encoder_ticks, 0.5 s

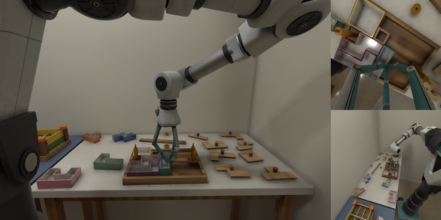R joints 65 89 -99 125 -112 64 -40, 264 -363 50, 0 -1 -100, -14 -99 1, 0, tips 0 -7 198, 3 3 199, -3 3 198. Torso joints 503. Base. Camera -281 -266 382, 96 -15 -24, -16 -99 -1
2793,3064,925,3474,776,2779,1588,0,0,-7,198,3,3,199,-3,3,198,503,0,0,2048

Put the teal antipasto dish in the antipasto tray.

2778,3052,916,3463,760,2761,1598,49,0,20,184,-32,-18,176,31,-18,176,503,0,0,2048
